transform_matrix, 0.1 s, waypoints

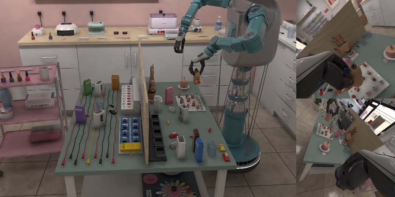R 422 -198 202, 0 0 -100, 62 79 0, 44, tips 15 16 124, 21 75 125, 4 76 125. L 377 254 202, 0 0 -100, -100 0 0, 24, tips 15 -25 124, 22 -64 125, 4 -64 125. Base. Camera 748 2017 921, -4 -89 -45, -100 4 0
right matrix: -0.788 0.615 0.000 0.422 0.615 0.788 0.001 -0.198 0.000 0.001 -1.000 0.202; gripper: 0.044; thumb: 0.015 0.016 0.124; index: 0.021 0.075 0.125; middle: 0.004 0.076 0.125
left matrix: -0.002 -1.000 0.002 0.377 -1.000 0.002 0.000 0.254 0.000 -0.002 -1.000 0.202; gripper: 0.024; thumb: 0.015 -0.025 0.124; index: 0.022 -0.064 0.125; middle: 0.004 -0.064 0.125
base: 0.000 0.000 0.000

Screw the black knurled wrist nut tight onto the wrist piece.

right matrix: -0.782 0.623 0.004 0.422 0.623 0.782 0.004 -0.199 -0.001 0.005 -1.000 0.202; gripper: 0.029; thumb: 0.015 0.024 0.123; index: 0.021 0.070 0.125; middle: 0.004 0.074 0.125
left matrix: -0.002 -1.000 0.002 0.377 -1.000 0.002 0.001 0.253 -0.001 -0.002 -1.000 0.203; gripper: 0.010; thumb: 0.016 -0.045 0.118; index: 0.021 -0.054 0.122; middle: 0.004 -0.054 0.121
base: 0.010 0.036 0.012
